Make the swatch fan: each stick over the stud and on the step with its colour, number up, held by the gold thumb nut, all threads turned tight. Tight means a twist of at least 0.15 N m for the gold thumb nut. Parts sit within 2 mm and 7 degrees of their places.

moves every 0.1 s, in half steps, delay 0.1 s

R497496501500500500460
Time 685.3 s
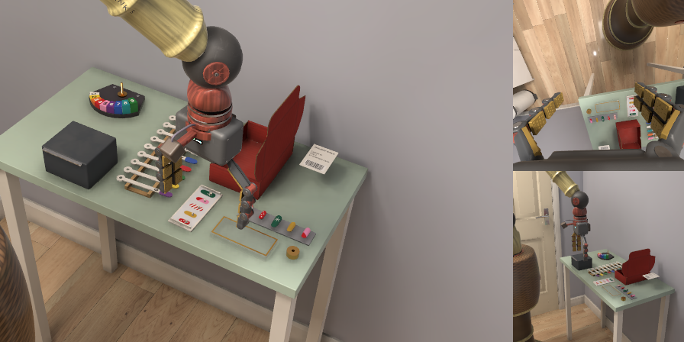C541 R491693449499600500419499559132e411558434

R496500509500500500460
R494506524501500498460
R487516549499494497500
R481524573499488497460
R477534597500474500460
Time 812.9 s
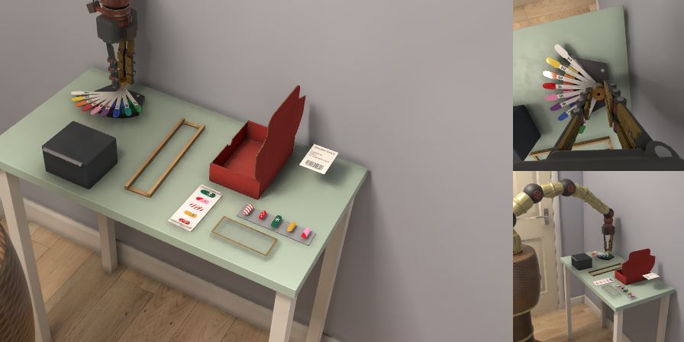C541 R433745613500600500559500581023e406622525

hold
hold
hold
R499496497
hold
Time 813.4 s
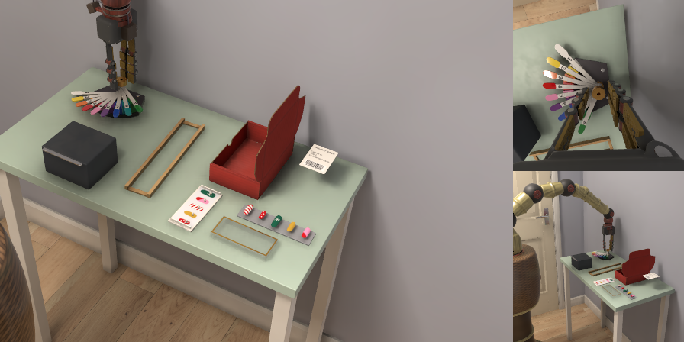C541 R433745612500600499559501581040e406622525

R499492497
R501480496500502500500
R502462494
R502436494
R501418496
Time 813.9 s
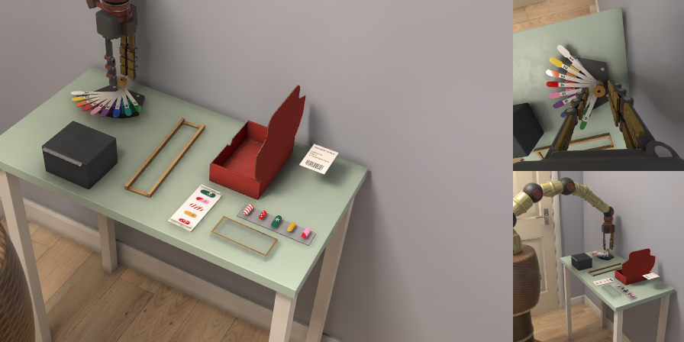C541 R433741612500600499559501580040e405619524

R499408497
R501412496
R499422497
R501434498
R499454497
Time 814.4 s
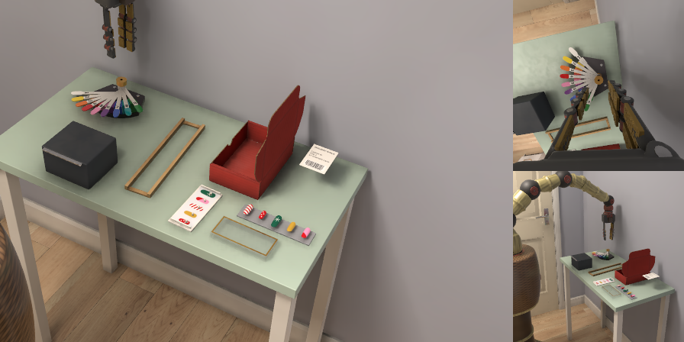C541 R433721612500600500559500580040e404608520

R499466497
R501484496
hold
hold
hold
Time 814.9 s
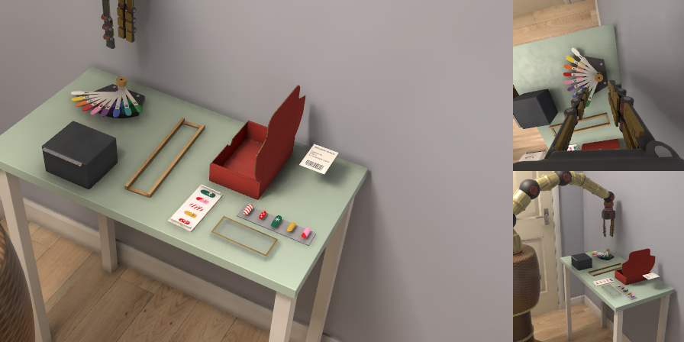C541 R433716612500600499559501580040e404605519

hold
hold
hold
hold
hold
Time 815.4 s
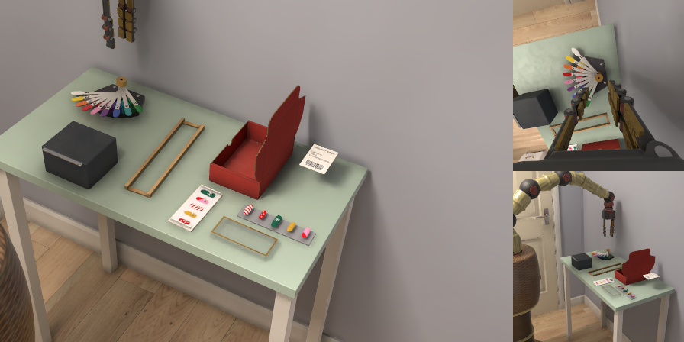C541 R433716612500600499559501580040e404605519

hold
hold
hold
hold
hold
